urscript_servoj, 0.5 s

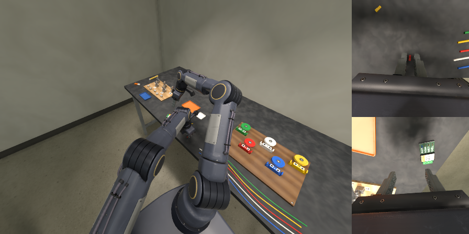R joints 36 38 27 62 -26 68 -40, 586 -434 969, 23 12 -96, -46 89 0, 64. L joints -64 81 -13 45 12 60 145, 362 -377 878, 0 -26 -97, -100 0 0, 15. Torso joints 485. Camera 39 -50 1500, 57 -40 -71, -58 -82 0
servoj([0.6280, 0.6665, 0.4653, 1.0770, -0.4587, 1.1790, -0.6984]) # right
rq_move(107) # right
servoj([-1.1204, 1.4113, -0.2295, 0.7776, 0.2172, 1.0434, 2.5268]) # left
rq_move(220) # left
set_torso([0.485])

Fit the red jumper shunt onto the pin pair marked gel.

servoj([-1.1175, 1.4270, -0.2274, 0.7892, 0.2194, 1.0158, 2.5219]) # left
